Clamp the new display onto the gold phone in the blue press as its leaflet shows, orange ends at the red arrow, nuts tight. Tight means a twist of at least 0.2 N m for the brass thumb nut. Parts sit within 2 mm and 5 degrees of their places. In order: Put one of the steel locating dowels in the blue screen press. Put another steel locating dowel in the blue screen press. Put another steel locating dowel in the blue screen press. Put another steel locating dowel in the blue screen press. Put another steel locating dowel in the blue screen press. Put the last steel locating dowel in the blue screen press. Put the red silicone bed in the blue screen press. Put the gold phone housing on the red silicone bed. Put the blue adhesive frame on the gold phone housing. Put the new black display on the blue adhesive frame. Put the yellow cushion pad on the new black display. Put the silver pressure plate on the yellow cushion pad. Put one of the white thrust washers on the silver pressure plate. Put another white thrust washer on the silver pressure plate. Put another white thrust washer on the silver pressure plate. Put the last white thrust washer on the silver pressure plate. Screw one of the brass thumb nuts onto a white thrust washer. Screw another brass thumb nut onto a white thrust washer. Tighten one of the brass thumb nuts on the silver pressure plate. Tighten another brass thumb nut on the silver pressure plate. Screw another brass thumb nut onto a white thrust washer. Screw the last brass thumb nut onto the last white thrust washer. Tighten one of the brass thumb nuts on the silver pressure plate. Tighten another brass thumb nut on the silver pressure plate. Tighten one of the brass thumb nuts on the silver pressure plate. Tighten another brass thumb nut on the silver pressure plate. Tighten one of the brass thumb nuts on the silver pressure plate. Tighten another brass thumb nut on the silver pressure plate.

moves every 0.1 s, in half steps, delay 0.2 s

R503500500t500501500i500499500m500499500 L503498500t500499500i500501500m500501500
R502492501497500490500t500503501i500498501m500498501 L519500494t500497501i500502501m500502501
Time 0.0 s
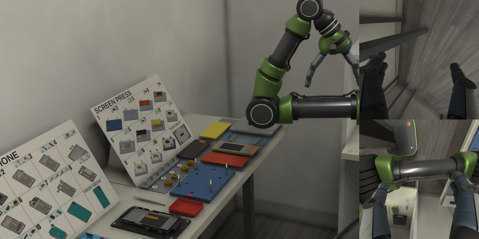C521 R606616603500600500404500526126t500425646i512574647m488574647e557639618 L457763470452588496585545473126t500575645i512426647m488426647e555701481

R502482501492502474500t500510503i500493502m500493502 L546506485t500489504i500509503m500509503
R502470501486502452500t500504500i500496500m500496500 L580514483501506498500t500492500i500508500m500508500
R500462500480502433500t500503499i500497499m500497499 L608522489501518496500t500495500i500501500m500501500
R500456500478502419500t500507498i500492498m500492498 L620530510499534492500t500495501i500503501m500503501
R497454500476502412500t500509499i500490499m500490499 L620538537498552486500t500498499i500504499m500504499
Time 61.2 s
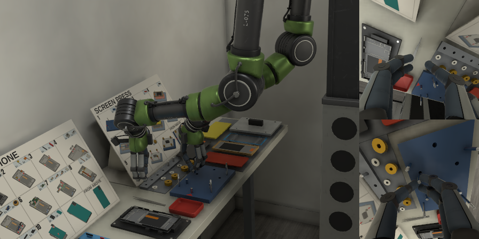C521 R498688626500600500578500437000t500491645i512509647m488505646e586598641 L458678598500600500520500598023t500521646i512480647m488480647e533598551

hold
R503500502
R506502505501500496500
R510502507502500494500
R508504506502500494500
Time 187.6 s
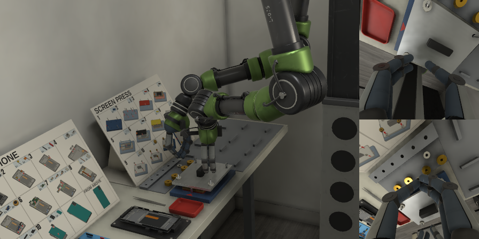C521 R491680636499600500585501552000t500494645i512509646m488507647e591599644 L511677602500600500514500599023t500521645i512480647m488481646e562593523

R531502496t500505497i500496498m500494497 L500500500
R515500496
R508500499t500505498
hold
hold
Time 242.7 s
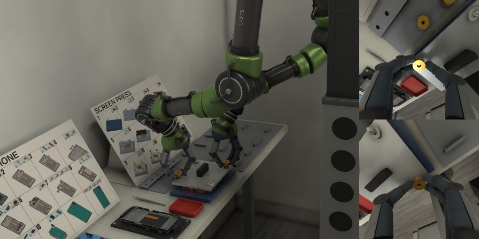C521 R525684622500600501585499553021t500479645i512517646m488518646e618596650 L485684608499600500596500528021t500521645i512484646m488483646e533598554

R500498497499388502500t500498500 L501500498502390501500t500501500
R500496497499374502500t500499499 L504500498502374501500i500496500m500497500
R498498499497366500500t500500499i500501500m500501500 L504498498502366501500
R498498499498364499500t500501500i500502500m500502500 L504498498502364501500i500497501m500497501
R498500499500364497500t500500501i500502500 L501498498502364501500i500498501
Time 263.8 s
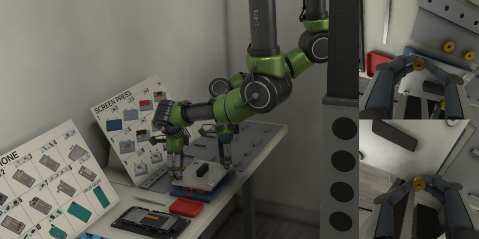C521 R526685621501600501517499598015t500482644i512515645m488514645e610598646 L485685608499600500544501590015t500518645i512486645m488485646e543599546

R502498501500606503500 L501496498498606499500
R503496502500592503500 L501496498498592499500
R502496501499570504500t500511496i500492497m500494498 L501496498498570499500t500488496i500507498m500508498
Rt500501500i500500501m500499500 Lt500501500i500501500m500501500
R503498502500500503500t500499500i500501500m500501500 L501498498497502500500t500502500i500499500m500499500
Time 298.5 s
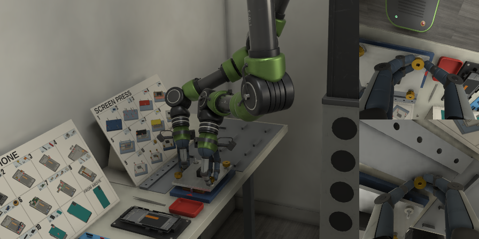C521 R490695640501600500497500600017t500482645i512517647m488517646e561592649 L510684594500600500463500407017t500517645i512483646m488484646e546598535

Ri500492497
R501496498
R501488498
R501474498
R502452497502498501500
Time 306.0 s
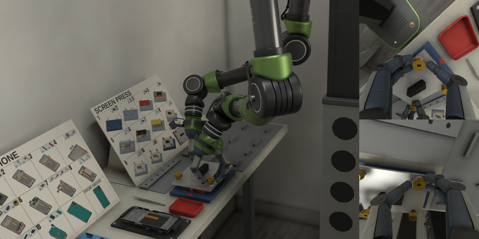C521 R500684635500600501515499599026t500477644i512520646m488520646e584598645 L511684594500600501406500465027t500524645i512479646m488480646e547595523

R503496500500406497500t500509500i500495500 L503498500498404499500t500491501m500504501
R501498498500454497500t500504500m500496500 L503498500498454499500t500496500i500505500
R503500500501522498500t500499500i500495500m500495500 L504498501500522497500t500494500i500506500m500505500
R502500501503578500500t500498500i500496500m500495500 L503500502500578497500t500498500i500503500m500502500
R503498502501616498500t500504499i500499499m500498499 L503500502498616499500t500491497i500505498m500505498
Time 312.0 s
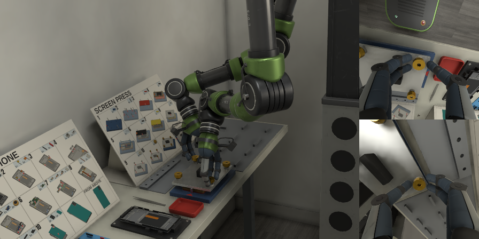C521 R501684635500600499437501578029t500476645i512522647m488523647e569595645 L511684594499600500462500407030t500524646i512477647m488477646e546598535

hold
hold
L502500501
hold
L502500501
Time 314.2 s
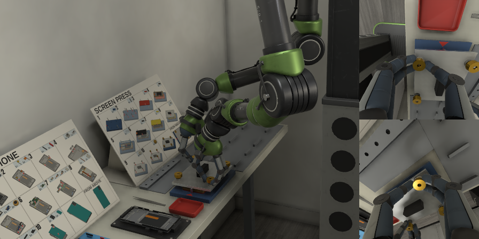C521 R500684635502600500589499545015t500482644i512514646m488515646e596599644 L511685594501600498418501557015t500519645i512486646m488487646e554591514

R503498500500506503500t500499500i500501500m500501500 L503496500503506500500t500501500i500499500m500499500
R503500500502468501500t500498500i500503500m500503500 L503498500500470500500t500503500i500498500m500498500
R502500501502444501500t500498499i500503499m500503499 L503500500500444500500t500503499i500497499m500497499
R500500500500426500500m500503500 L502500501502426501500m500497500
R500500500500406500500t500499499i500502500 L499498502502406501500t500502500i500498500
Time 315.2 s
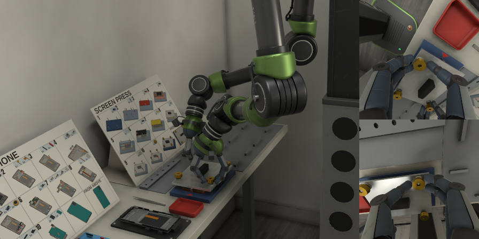C521 R501684635500600501544499590024t500477644i512519646m488519646e590599644 L511684594500600501400500495026t500524645i512481646m488482646e549593517

R502498501498364499500i500504500m500503500 L502498501498362499500i500498501
R503496500500368497500t500500502i500497501m500498501 L503498500498368499500t500498501i500502501m500503501
R503496500500404497500t500508501i500496501 L503498500498406499500t500495500i500505500m500504500
R503498500501454498500t500504500m500496500 L504500498498454499500t500494500i500505500m500505500
R503500500501522498500t500502500i500495500m500495500 L503500500498522499500t500497500i500505500m500505500
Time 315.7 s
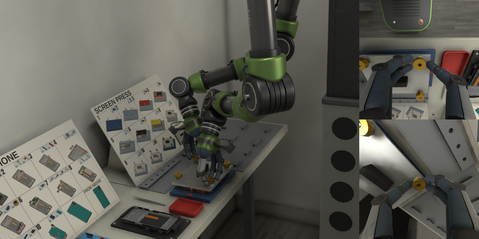C521 R500684635500600499443500582023t500479646i512519647m488519647e570596645 L510684595499600501455500411025t500522646i512480647m488480647e546598534

R503500500501580498500t500505498i500496498m500497499 L504500501498578499500t500500499i500505500m500505500
R503498500500616500500t500513495i500491496m500491497 L504500501498616499500t500491497i500505498m500505498
R504498501500630500500t500521491i500486494m500485494 L503498500500630500500t500482493i500510496m500510496
R504498501500636500500t500521490i500485494m500484493 L503498500500636500500t500477490i500514494m500513494
R504498501500638500500t500521491i500485494m500483493 L503498500500636500500
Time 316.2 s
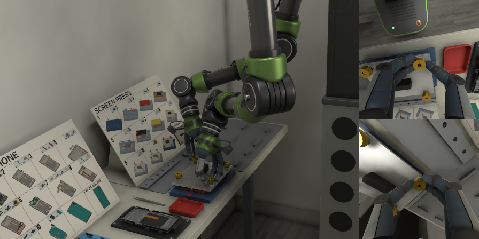C521 R500684635500600500490500599016t500482645i512514646m488516646e579597645 L511684594500600500417500444017t500519645i512485646m488486646e546596527

R504498501500638500500 L504498501500636500500t500479491i500515494m500514494
R506498502500636503500 L504498501502634501500
R507498500500618503500 L506498499502618501500
R506496499500600503500 L504496498503600502500
R506498499500584503500 L504498498502584501500
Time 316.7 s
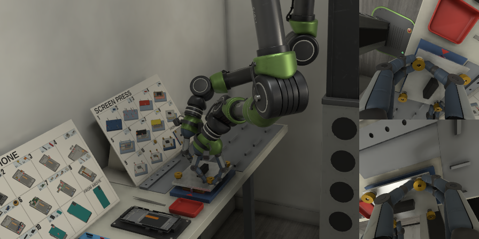C521 R500685635502600500578498563015t500482644i512513646m488515646e594599644 L510685594501600499407501538015t500518645i512485646m488486646e552592515

R504498498500568503500t500513495i500492497m500490496 L503496500503568500500t500487495i500509496m500508497
R504498498500542503500t500502499i500499499m500498499 Lt500498499i500502499m500502499
R504498498500510503500t500499500i500501500m500501500 L503498500504508501500t500501500i500499500m500499500
R504498498502474501500t500498500i500502500m500502500 L504498498502472501500t500502500i500498500m500498500
R504498498500446500500t500497500i500503500m500504500 L503500500500446500500t500503500i500497500m500497500
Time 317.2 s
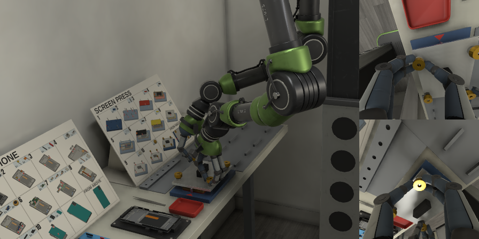C521 R500684635500600500597500525018t500481645i512515646m488516646e598599644 L511684594500600499431501573018t500520645i512484646m488485646e559591514

R503498500500428500500i500503500m500504500 L501500498500428500500t500503500i500496500m500496500
R500500500500408500500t500498500i500503500 L500498500502408501500
R500500500499388502500 L499498502500388503500
R497498500499374502500t500500499i500501500 L500498503500372503500t500500499
R497496500497366500500t500501500i500503500m500502500 L499498504500366503500i500499500m500499500
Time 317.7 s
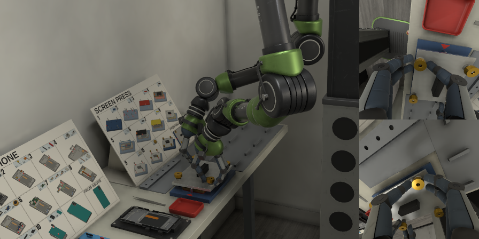C521 R501685635501600501575499566026t500477645i512519646m488520646e595599644 L511684594501600500406501535026t500524645i512480646m488481646e553592514

R497496500497364500500t500500501 L500498503499364502500t500499500i500498500m500498500
R498498499498364499500i500503500 L500498503500364500500t500500501m500497500
R500498500498364499500 L502498501498364499500
R501498498500366497500t500502500i500499500m500498500 L503498500498366499500t500499500i500502500m500501500
R503498500500400497500t500506500i500496501m500496501 L503498500498400499500t500495500i500505500m500504500
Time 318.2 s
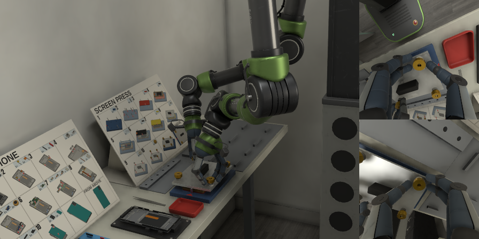C521 R500685635499600500487500599028t500477646i512522646m488522646e580598645 L511684595499600501420500440028t500524645i512478646m488478646e547596526

R503498500501448498500 L503498500498448499500
R504498501501516498500t500503500i500496500m500495500 L503500500498516499500t500496500i500505500m500504500
R502498501501574498500t500500499i500494500m500494500 L504500501498574499500t500501500i500505500m500504501
R503498502500612500500t500506498i500497499m500496499 L504500501498612499500i500501500
R502500501500630500500t500513495i500493497m500492497 L504498501498630499500t500497499i500501499m500501500
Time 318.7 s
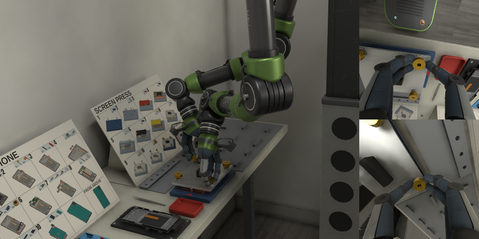C521 R500684635500600500453500588020t500480646i512517647m488517647e572596646 L510684594499600500446500416021t500521646i512483647m488483646e546597533

R503500500500636500500t500520492i500489495m500488494 L501498498500634500500t500487496i500508497m500506497
R502498501502636501500t500521491i500487494m500487494 L501498498500636500500t500479492i500514495m500512495
R502498501500636503500t500521491i500486494m500486494 L503498500502636501500t500476489i500517493m500515493
R504498501500636503500t500522490i500485494 L503498500502636501500t500478490m500515493
R504496501500620503500m500485494 L504498498502620501500i500517493m500516493
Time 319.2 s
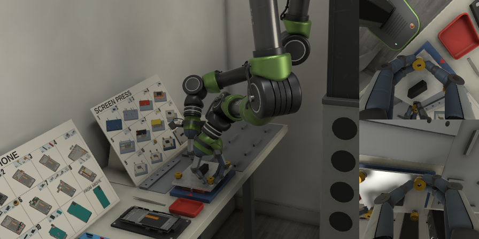C521 R500685635502600501547499588015t500482645i512515646m488515646e588599645 L510684594501600499400501499016t500518645i512485646m488485646e549594519

R504496501500602503500 L504496498502600501500m500515494
R504496501500586503500 L504498498502586501500
R504498501500570503500t500515494i500490496m500490496 L503498500503570500500t500486494i500511496m500510496
R503498500500544503500t500504499i500498499m500498499 L503498500504544501500t500497499i500503499m500502499
R504498501502512501500t500499500i500501500m500501500 L503498500502512501500t500501500i500499500m500499500
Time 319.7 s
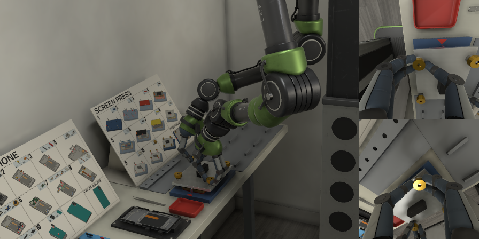C521 R500685635501600499593499536015t500482645i512515646m488515646e597599644 L511685594500600499423501564015t500518645i512486646m488486645e556591513

R504498501502476501500t500498500i500502500m500502500 L503498500502476501500t500502500i500498500m500498500
R504498501502448501500t500497500i500503500m500503500 L503500500500448500500t500503500i500497500m500497500
R502500501502430501500t500498499i500504500m500504500 L500500500500430500500i500497500m500497500
R500500500500410500500 L500498500502410501500
R500500500500390500500t500499499 L499498502502390501500t500500499
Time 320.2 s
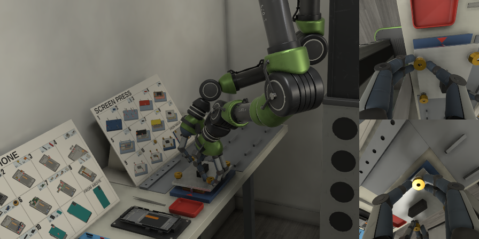C521 R501684635501600500588499547024t500477645i512518646m488519646e597599644 L511685594501600499417501555024t500523645i512482646m488482646e555591513

R498498499499374502500 L500498503500374503500m500499500
R498498499497366500500 L500498503500366503500
R498496499497364500500t500501500i500501500m500501500 L500498503499364502500i500498500m500498500
R499496502498364499500t500501501i500502500m500502500 L502498501500364500500t500500501i500497500m500497500
R500498500498364499500t500500501 L502498501498364499500i500497500
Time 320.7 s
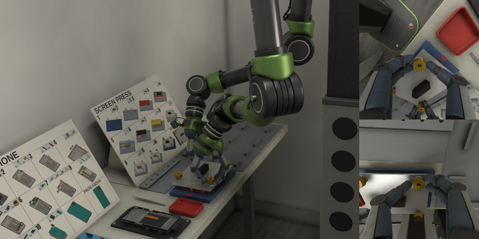C521 R501685635500600501528499596027t500476644i512520646m488520646e588599645 L511684594500600501402500479025t500523644i512481646m488481646e548594520

R500498500500366497500i500502501 L503498500498364499500t500501501m500498501
R501498498500396497500m500501500 L503498500498396499500
R503496500501440498500 L503498500498440499500i500499500
R503498500501476498500
hold
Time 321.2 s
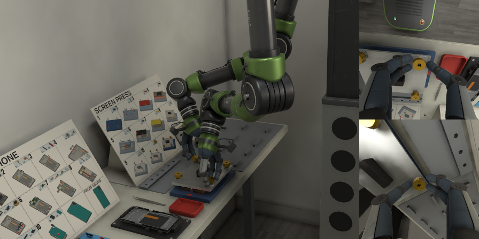C521 R500684635500600499441500581029t500477645i512523647m488522646e571596645 L510684594499600501457500410029t500524645i512478646m488478647e546598533

L503500500498498499500
hold
hold
Rt500504500i500494499m500496500 Lt500495500i500505500m500505500
R502498501500510500500 L503498500500510500500i500509500
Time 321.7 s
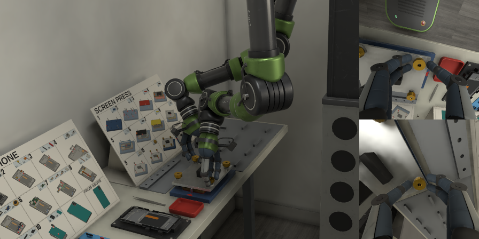C521 R501684635500600500437500577029t500476645i512523647m488522646e569595645 L511684595499600500463499407029t500524645i512477646m488477647e545598536

R503498500500546500500t500505500i500495500m500496500 L503500500501546498500t500495500i500504500m500505500
R503498500500588500500t500499500i500496500m500496500 L503500500501588498500t500501500i500504500m500505500
R503498500500618500500t500499500i500496500m500496500 L503500500500618500500t500495498i500502499m500503499
R502498501500630500500i500496500m500496500 L503498500502630501500t500486495i500509497m500509497
R503500500499634502500t500505498i500498499m500498499 L503498500500634503500t500478491i500515494m500514494
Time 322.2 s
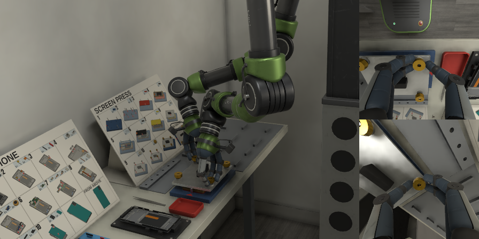C521 R500684635501600500464500593021t500479646i512517646m488517646e572596646 L511684594500600500436500424021t500521646i512483646m488484647e546597533

R503500500500636503500t500514495i500492497m500492497 L503498500502636501500t500477490i500515494m500515494
R504500498500638503500t500522491i500486494m500486494 L504498501502638501500i500516494m500516493
R504498498500634503500t500522490i500485493m500484493 L504498501502634501500
R506498499500616503500t500521491i500485493m500483493 L504498501502616501500
R506498499500596503500 L504496501502596501500i500515494
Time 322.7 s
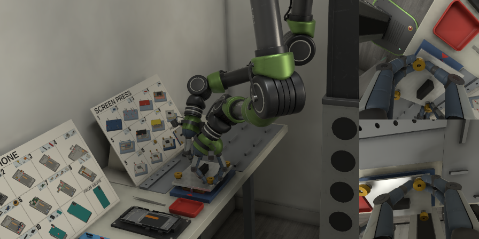C521 R500685635501600501559499581015t500482644i512513646m488515646e589599645 L511685594501600499401501513015t500518645i512486646m488486646e549594518

R506498499500582503500i500485494 L506498499502582501500
R504498498500566503500t500512496i500492497m500491497 L503496500502566501500t500487495i500509497m500508497
R504498498500540503500t500501500i500499500m500499500 Lt500499500i500501500m500501500
R504498498500506503500t500499500i500501500m500501500 L503498500503504500500t500501500i500499500m500499500
R504498498500470500500t500498500i500502500m500502500 L506498499503468500500t500503500i500498500m500498500
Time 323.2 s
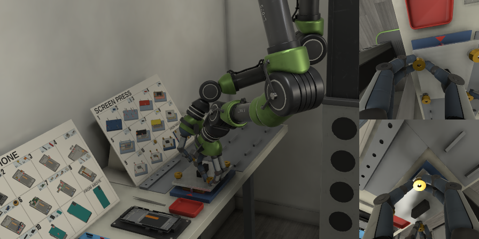C521 R500684635501600500597499525016t500481645i512514646m488516646e598599644 L511684594500600499431501573017t500519645i512485646m488485646e558591513

R503500500500442500500t500497499i500503499m500503499 L503500500503444500500t500503499i500497499m500497499
R501500498500426500500m500503500 L502500501502428501500i500497500m500496500
R500500500500406500500i500502500 L499500502500406500500t500501500m500497500
R500498500500386500500 L499498502499386502500
R498498499499372502500 L499498502500372503500i500499500
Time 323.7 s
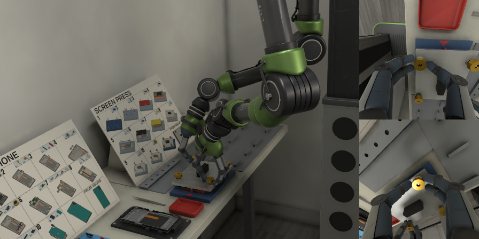C521 R501685635501600500584499554023t500477644i512517645m488519646e597599644 L511685594501600500412501548025t500524645i512482646m488482646e555591513

R498498499497366500500i500501500m500502500 L499498502500366503500t500499500i500497500m500498500
R500498500497364500500i500503500 L500498503499364502500i500497500m500497500
R500498500498364499500t500500501i500504500m500502500 L502498501498362499500i500497500
R502498501498364499500i500504501m500502501 L502498501498362499500t500500501
R502498501500368497500i500498501m500498501 L503498500498368499500t500498501i500503501m500502501
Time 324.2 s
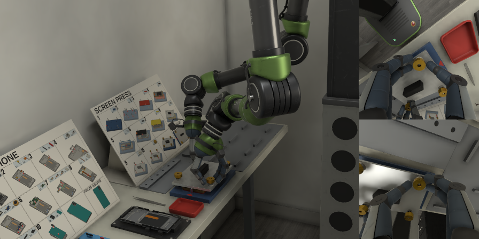C521 R500685635499600500495500600026t500477644i512520646m488521646e580598645 L511685594500600501415500447028t500523645i512479646m488478646e547596526

R503498500500404497500t500508501m500496501 L503498500498406499500t500496500m500504500
R503498500501454498500i500496500m500495500 L503500500498454499500t500494499i500505500m500504500
R503498500501522498500t500501500i500495500m500494499 L503500500498522499500t500497500i500506500m500505500
R502498501501578498500t500498499i500495500 L503500500498578499500t500500499i500505500
R502498501501616498500t500506498i500498499m500497499 L504498501498616499500i500501500m500504501
